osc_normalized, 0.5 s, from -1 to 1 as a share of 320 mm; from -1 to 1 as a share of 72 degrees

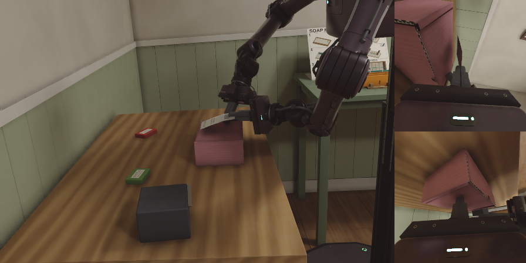R 459 -62 93, 39 55 -74, -81 58 0, 0. L 439 12 126, 88 -46 -12, 13 -1 99, 0. Base. Camera 471 1202 483, 7 -95 -32, -100 -5 -7

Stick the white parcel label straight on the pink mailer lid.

[0.121, 0.040, 0.100, -0.075, 0.044, 0.101, 1.00, -0.005, -0.001, -0.069, 0.007, 0.085, 0.000, 1.00, 0.000, 0.000, 0.000]
